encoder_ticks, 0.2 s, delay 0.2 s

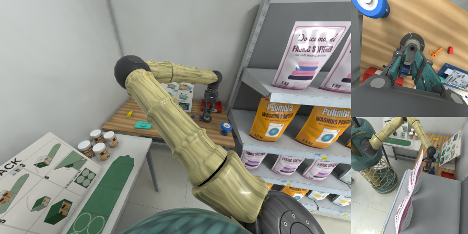R joints 112 -15 -75 108 72 -75 126, 598 -590 126, 0 0 -100, 57 82 0, 22. Torso joints 621. Base. Head -30 38. Camera 125 -44 602, 68 -40 -62, -51 -86 0
3322,1882,1199,3277,2866,1195,3487,22,621,0,0,2048,1701,2480

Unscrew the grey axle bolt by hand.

3300,1861,1181,3311,2895,1183,3777,22,620,0,0,2048,1702,2480
